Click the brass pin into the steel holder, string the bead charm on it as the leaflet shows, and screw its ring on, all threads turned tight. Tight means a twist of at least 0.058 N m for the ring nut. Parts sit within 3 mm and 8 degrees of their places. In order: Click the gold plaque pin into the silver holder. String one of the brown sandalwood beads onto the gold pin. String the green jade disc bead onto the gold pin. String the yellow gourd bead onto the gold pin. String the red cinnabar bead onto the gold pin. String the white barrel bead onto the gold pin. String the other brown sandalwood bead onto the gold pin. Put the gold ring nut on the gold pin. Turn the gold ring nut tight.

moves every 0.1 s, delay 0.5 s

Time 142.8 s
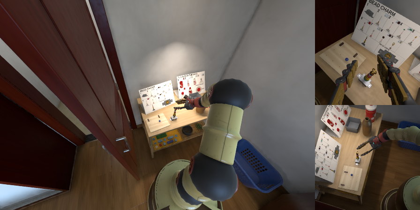C548 R545679412446568550546473585050e556557309

done
